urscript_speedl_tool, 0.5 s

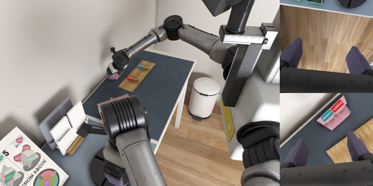R -158 733 977, -29 82 50, 83 -5 56, 82. L -40 470 248, -2 100 0, 47 0 88, 94. Base. Camera 834, -1 68 73, 100 1 0

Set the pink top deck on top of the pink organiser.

speedl(in_tool([0.059, 0.066, 0.118, 0.70, 0.37, -0.68]), a=5) # right
rq_move(32) # right
speedl(in_tool([0.000, 0.000, 0.000, 0.00, 0.00, 0.00]), a=5) # left
rq_move(0) # left
set_base([0.000, 0.000, 0.000])
